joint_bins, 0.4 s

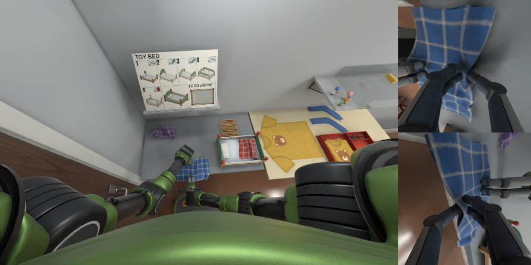R joints -74 -3 55 -19 -46 86, 298 42 15, 82 4 -57, 57 -3 82, 0, tips 0 -7 146, 12 4 148, -12 5 148. L joints -28 6 56 -18 -41 -140, 407 56 20, -26 0 -96, 96 1 -26, 0, tips 0 8 146, 12 -6 149, -12 -9 149. Torso joints 837. Base. Camera 96 -4 1064, 47 -3 -88, -6 -100 0

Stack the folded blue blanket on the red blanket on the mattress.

129 126 134 129 124 126 0 128 128 128 128 128 128 128 128 128 128 126 134 129 125 126 0 128 127 128 128 128 128 128 129 127 128 128 128 128
